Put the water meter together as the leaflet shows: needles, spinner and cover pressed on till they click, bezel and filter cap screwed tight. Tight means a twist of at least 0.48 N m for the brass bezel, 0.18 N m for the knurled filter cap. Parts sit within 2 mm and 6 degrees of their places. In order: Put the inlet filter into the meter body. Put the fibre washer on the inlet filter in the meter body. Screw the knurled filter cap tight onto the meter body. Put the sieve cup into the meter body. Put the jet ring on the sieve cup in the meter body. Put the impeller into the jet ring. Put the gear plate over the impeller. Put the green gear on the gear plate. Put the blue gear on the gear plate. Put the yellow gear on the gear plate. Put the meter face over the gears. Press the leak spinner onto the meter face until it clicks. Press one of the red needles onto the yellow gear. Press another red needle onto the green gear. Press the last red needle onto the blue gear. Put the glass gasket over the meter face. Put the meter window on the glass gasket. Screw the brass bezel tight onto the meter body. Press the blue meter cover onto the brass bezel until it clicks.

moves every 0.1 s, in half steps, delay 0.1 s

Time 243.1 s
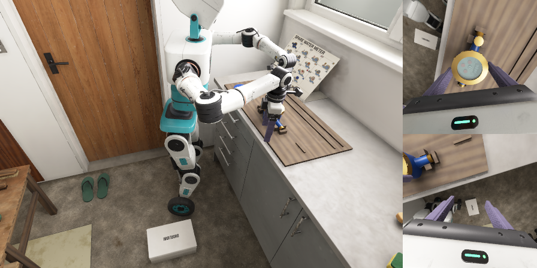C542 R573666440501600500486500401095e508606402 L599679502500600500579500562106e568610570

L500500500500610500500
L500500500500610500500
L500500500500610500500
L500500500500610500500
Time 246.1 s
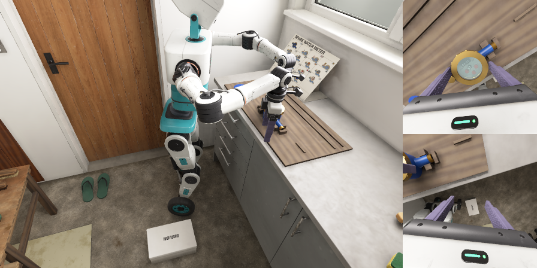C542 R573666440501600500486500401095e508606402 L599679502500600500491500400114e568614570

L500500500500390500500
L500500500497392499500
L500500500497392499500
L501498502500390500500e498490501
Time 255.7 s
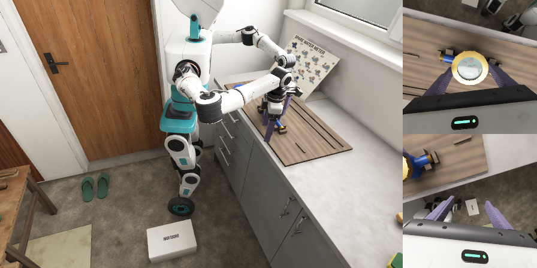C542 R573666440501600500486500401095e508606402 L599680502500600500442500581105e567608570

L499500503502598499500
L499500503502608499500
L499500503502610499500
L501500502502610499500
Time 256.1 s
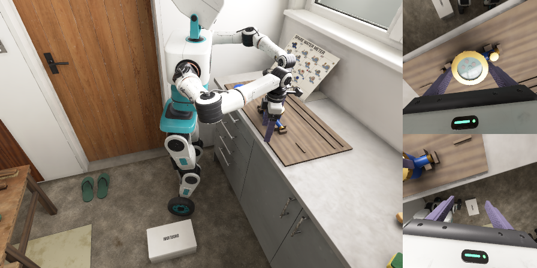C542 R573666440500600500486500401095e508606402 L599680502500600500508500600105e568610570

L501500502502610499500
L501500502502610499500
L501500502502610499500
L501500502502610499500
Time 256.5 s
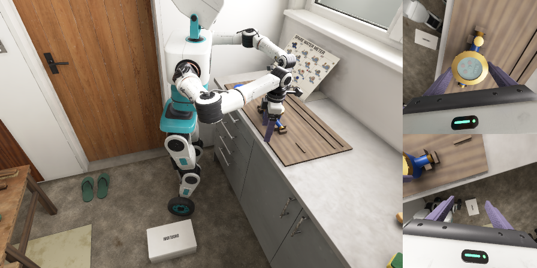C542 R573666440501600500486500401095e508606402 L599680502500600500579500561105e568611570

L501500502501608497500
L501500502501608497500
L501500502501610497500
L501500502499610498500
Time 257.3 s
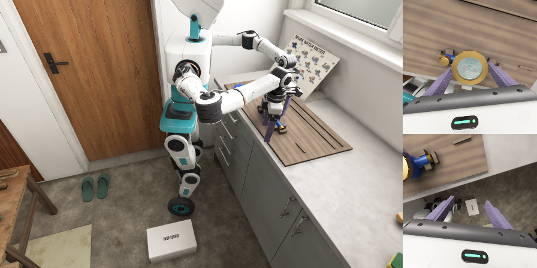C542 R573666440501600500486500401095e508606402 L599680502499600500553501415105e568614570

L501500502499608498500
L501500502497610499500
L501500502497610499500
L501500502497604499500
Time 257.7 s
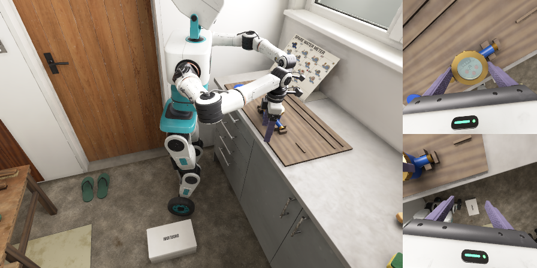C542 R573666440501600500486500401095e508606402 L599680502500600501474501404105e568614570

L501500502497594499500
L501500502498566501500
L501500502498530501500
hold
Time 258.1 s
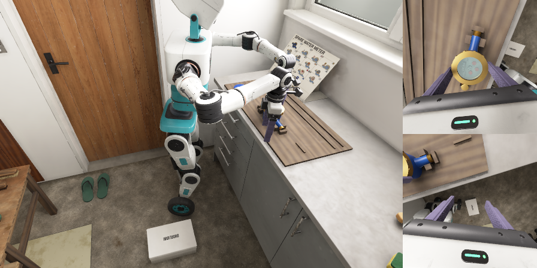C542 R573666440501600500486500401095e508606402 L599680502501600500419501441105e568615570

hold
L501500502498500501510
L501500502498500501509
hold
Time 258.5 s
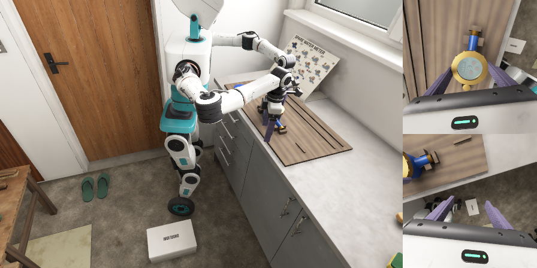C542 R573666440501600500486500401095e508606402 L599680502501600500417501444105e568615570

hold
L499500498498494501500
L499500498500464500500
L499500498500430500500
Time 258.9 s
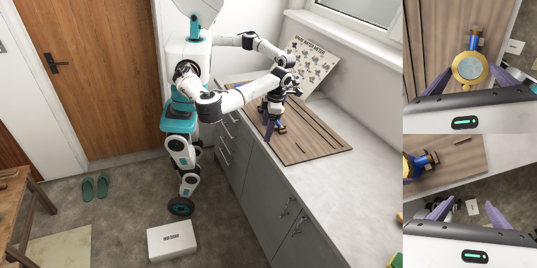C542 R573666440501600500486500401095e508606402 L599680502500600500420500440114e569615571

L500498500500408500500
L500500500500396500500
L500500500498392501500
L500500500498390501500
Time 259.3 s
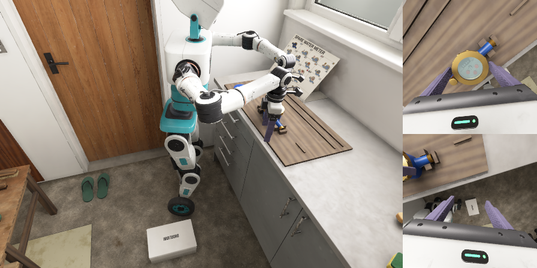C542 R573666440501600500486500401095e508606402 L599680502501600500479500402114e568615571

L500500500500390500500
L500500500500390500500e499492498
L500500500500390500500
L500500500498390501500
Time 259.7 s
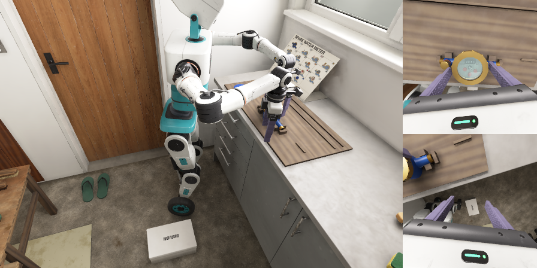C542 R573666440501600500486500401095e508606402 L599680502501600500558500419114e568614571

L500500500498390501500
L501500502500390500500
L500500500500392500500
L499500498500392500500
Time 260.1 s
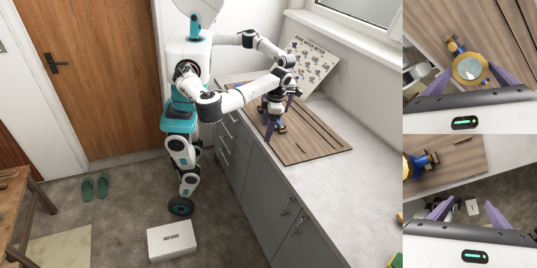C542 R573666440501600500486500401095e508606402 L599680502501600500599499488114e568613571

L500500500500390500500
L500500500500390500500
L500500500498390501500e499490503
L500500500500390500500
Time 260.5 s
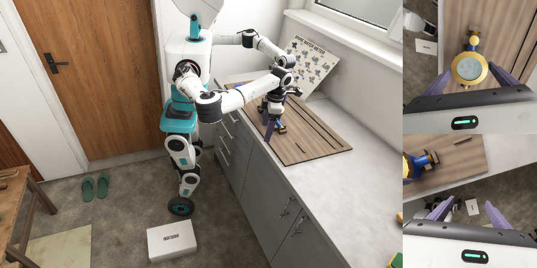C542 R573666440501600500486500401095e508606402 L599680502500600500576500565114e568612570

L500498500500390500500
L497500499500392500500
L498500501500392500500
L500500500500392500500
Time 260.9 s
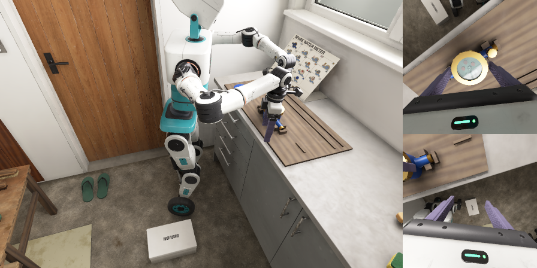C542 R573666440501600500486500401095e508606402 L599680502500600500503500600114e568610570

L500500500500400500500
L500500500500416500483
L500500500500452500500
L500500500500484500500
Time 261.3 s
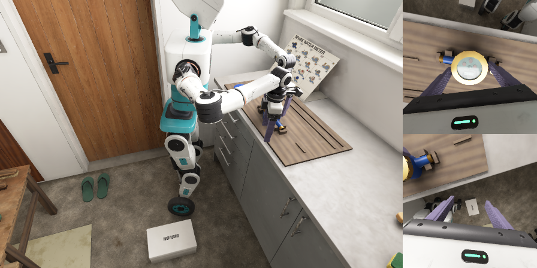C542 R573666440501600500486500401095e508606402 L599680502500600500439500580114e567608570

hold
hold
hold
L498500501500506500500
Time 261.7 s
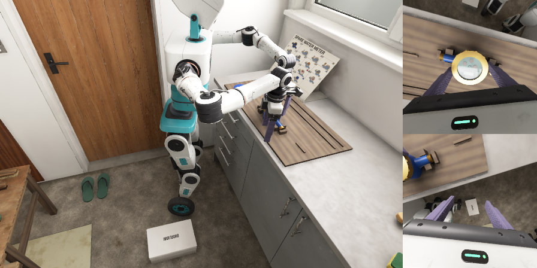C542 R573666440501600500486500401095e508606402 L599680502500600500437500578106e567608570

L498500501500534500500
L498500501500566500500
L498500501500590500500
L498500501500604500500
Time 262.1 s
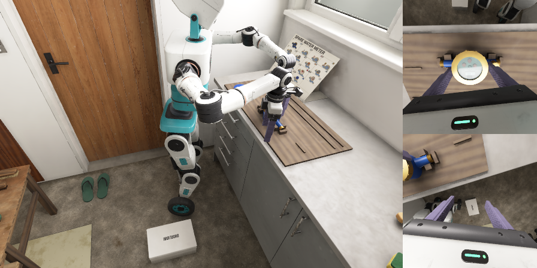C542 R573666440500600500486500401095e508606402 L599680502500600500466500594106e568609570

L498500501500610500500
L498500501500610500500
L499500503500610500500
L499500503502610499500
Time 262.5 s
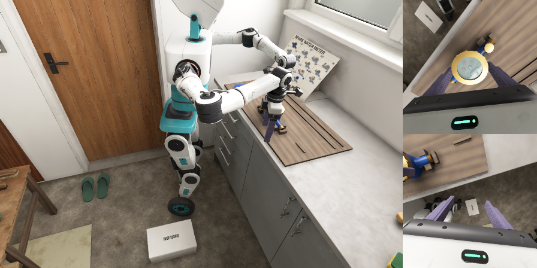C542 R573666440500600500486500401095e508606402 L599680502500600500545500589106e568610570

L499500503502612499500
L499500503502612499500
L499500503502610499500
L499500503502610499500
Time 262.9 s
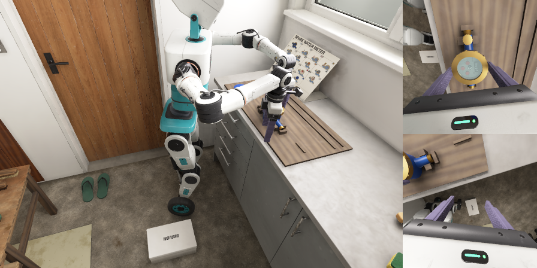C542 R573666440500600500486500401095e508606402 L599680502500600500596500526106e568612570

L499500503501612497500
L499500503501612497500
L501500502501610497500
L501500502499608498500
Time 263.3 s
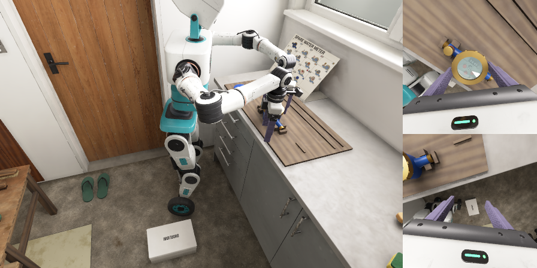C542 R573666440500600500486500401095e508606402 L599680502500600500585500447106e568613570

L501500502499598498500
L501500502499584498500
L501500502499570498500
L501500502499562498500
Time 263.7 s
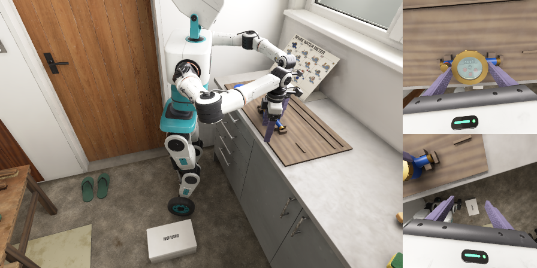C542 R573666440501600500486500401095e508606402 L599680502500600500531500405106e568614570

L501500502499558498500
L501500502499552498500
L501500502499534498500
hold
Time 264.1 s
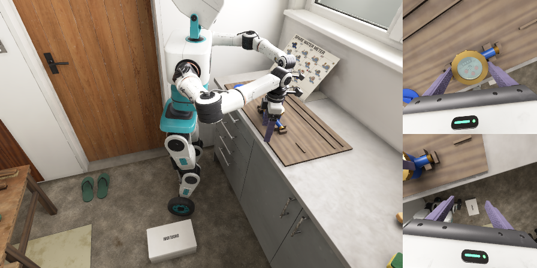C542 R573666440501600500486500401095e508606402 L599680502500600500494500400106e568614570

hold
L501500502498506501510
L501500502498506501509
hold
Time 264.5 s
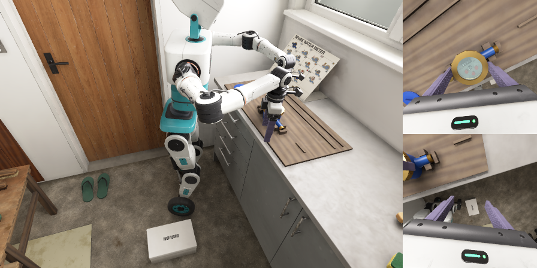C542 R573666440501600500486500401095e508606402 L599680502500600500492500400106e568614571

L501500502500504500500
L500496500
L499484498
L498468501
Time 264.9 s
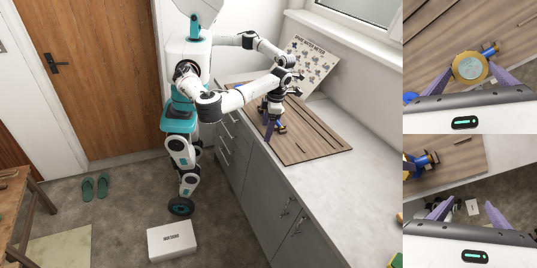C542 R573666440501600500486500401095e508606402 L599680502500600500490500400115e568614571

L496450514500498500500
L489442531500494500460
L475460568500480500460
L463488601500464500460
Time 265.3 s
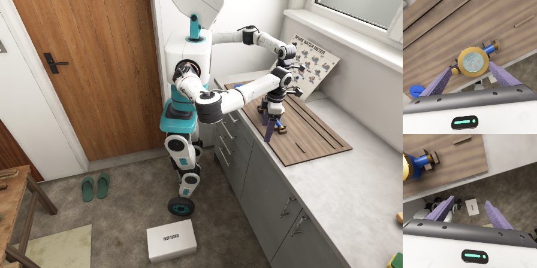C542 R573666440501600500486500401095e508606402 L597669507501600500494500400115e569609574

L457506618498452501500e509490636
L454512622500444504460
L455520619502438504460
L455526619502434504460
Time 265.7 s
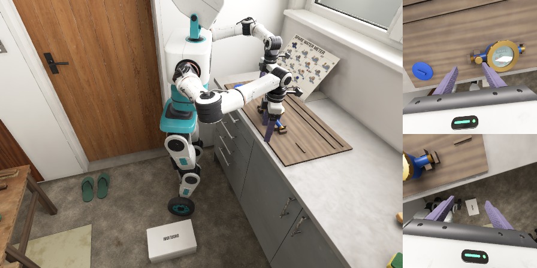C542 R573666440501600500486500401095e508606402 L588670532501600499531499405075e571607603

L455528619502432504460
L457530618502434504475
L456530617502436504500
L456530617501440502500e435512607
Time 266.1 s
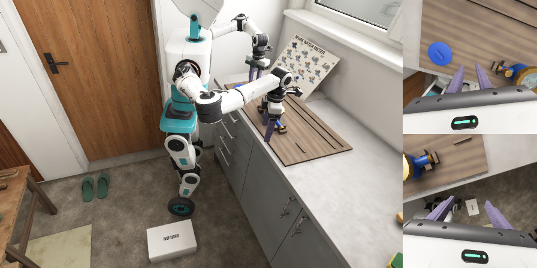C542 R573666440501600500486500401095e508606402 L579676558501600500572499431035e564609628

L457530611501448502500e427512600
L461530602501458502500
L473530573502472504500
L484526542501484502500
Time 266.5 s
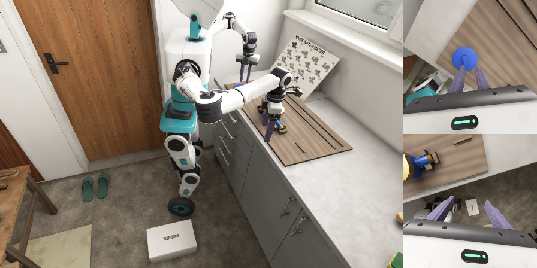C542 R573666440501600500486500401095e508606402 L570682581501600499592499461029e548612651

L493514517
L497504504
hold
hold
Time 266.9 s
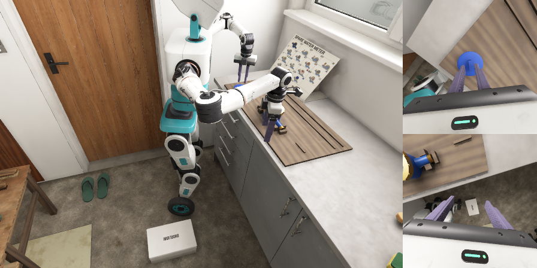C542 R573666440501600500486500401095e508606402 L569685584501600500594499465029e543615655

L501516497501506502500
L500532496501510502500
L500542496501508502500
L499542498500506500500
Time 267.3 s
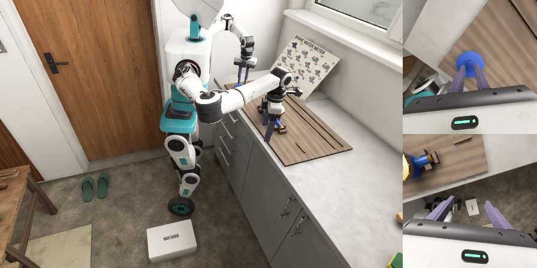C542 R573666440501600500486500401095e508606402 L569690583500600500592500461029e544616654

L499532498
L500516500
L500506500
hold
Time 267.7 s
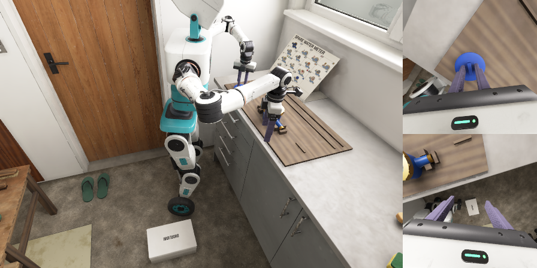C542 R573666440501600500486500401095e508606402 L569695583500600500591500459029e545619654

hold
L500502500500500500479
hold
hold
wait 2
